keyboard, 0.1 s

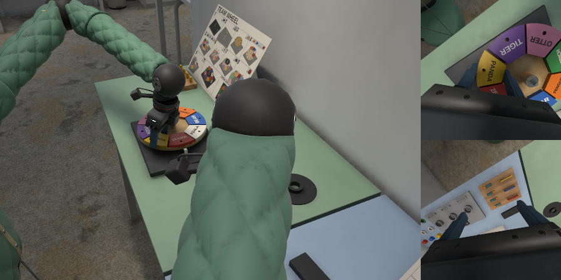R 43 419 315, 0 100 0, -15 0 99, 110. L -159 647 874, -22 97 10, 40 0 92, 56. Base. Camera 706, 0 60 80, 100 1 0

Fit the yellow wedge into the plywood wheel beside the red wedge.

L> x10
